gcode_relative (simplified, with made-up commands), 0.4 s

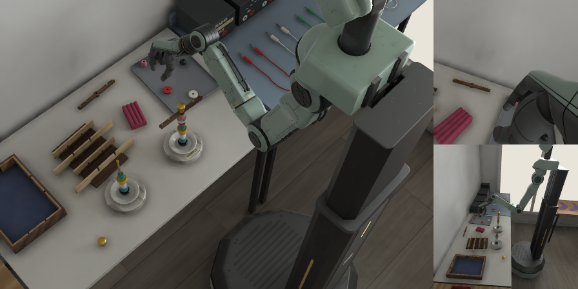R 661 20 152, 3 33 -94, 100 -9 0, 21, tips 20 28 148, 20 84 150, 8 52 89, -13 49 80. Base. Camera -325 785 1726, 35 -38 -85, -71 -70 2

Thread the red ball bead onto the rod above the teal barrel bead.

G91 G1 X43.5 Y-77.3 Z-25.9 A-3.0 B0.3 C1.3 S20.7
